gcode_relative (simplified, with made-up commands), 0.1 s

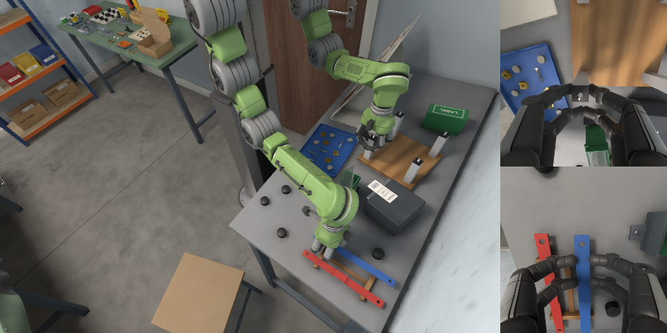R 482 -316 29, 0 0 -100, -3 100 0, 14, tips 18 -16 130, 18 14 131, -18 15 131, -18 -16 131. L 418 29 106, -3 -1 -100, 99 -16 -2, 14, tips 19 11 143, 18 -20 145, -18 -4 141, -18 5 141. Base. Camera 601 -597 817, -51 36 -78, 74 65 -18

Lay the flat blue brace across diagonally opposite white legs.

T1 G91 G1 X0.0 Y0.0 Z0.0 A0.0 B0.0 C0.0 S0.0
T2 G91 G1 X0.0 Y0.0 Z0.0 A0.0 B0.0 C0.0 S0.3
